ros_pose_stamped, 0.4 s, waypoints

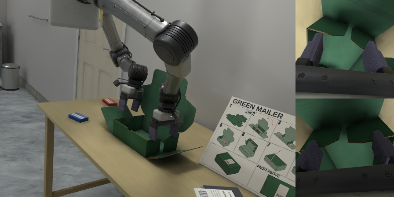R 377 -183 89, 1 0 -100, -86 -51 0, 94. L 241 39 116, -15 -11 -98, 74 65 -19, 74. Base. Camera 159 -1278 542, 12 96 -27, 99 -9 11
right_pose: {position: {x: 0.3774, y: -0.1828, z: 0.0889}, orientation: {x: -0.868, y: 0.496, z: -0.002, w: 0.001}}
right_gripper: {position: 0.0940}
left_pose: {position: {x: 0.2407, y: 0.0391, z: 0.1162}, orientation: {x: -0.412, y: -0.906, z: 0.082, w: 0.047}}
left_gripper: {position: 0.0742}
base: {forward: 0.0000, left: 0.0000, turn_left: 0.000}

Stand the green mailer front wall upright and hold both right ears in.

right_pose: {position: {x: 0.3757, y: -0.1819, z: 0.0859}, orientation: {x: -0.868, y: 0.496, z: -0.001, w: 0.002}}
right_gripper: {position: 0.0936}
left_pose: {position: {x: 0.2131, y: 0.0746, z: 0.1290}, orientation: {x: -0.218, y: -0.974, z: 0.059, w: 0.037}}
left_gripper: {position: 0.0162}
base: {forward: 0.0000, left: -0.0001, turn_left: 0.000}
